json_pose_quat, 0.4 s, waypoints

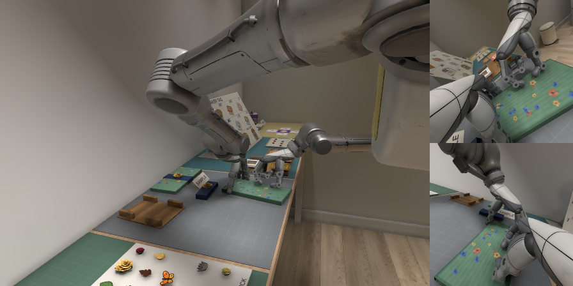R 459 -284 21, 9 36 -93, 98 11 14, 12, tips 16 31 122, 18 71 124, 7 47 80, -11 44 71. L 551 -253 18, 1 -5 -100, -7 100 -5, 104, tips 9 9 133, 25 -111 135, 7 -112 135, -11 -111 132. Camera 97 542 426, 55 -79 -27, -83 -56 -4
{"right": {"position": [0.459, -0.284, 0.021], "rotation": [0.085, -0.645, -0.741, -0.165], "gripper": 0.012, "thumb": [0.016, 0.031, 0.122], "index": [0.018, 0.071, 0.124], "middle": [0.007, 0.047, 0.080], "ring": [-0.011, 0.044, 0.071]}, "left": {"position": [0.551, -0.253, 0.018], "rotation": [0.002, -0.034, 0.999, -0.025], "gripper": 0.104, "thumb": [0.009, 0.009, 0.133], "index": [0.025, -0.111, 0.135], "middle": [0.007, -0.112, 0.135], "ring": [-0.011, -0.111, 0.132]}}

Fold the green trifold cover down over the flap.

{"right": {"position": [0.459, -0.283, 0.021], "gripper": 0.013, "thumb": [0.016, 0.030, 0.123]}, "left": {"rotation": [0.002, -0.033, 0.999, -0.025], "gripper": 0.080, "thumb": [0.009, -0.013, 0.137], "index": [0.025, -0.100, 0.138], "middle": [0.006, -0.106, 0.136], "ring": [-0.011, -0.110, 0.132]}}
